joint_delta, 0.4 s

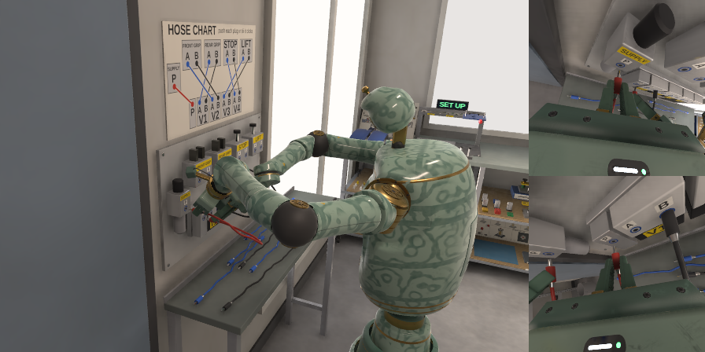R joints 107 -9 -102 74 -140 63 -86, 581 197 208, 62 40 -68, 0 -86 -51, 12. L joints 123 69 -105 112 -114 60 -141, 580 300 277, 65 -26 -71, 0 -94 34, 12. Torso joints 282. Base. Camera -47 1267 773, 38 -87 -32, -91 -41 3

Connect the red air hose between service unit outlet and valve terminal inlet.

R495497503471516487476488 L493483504471511495487488
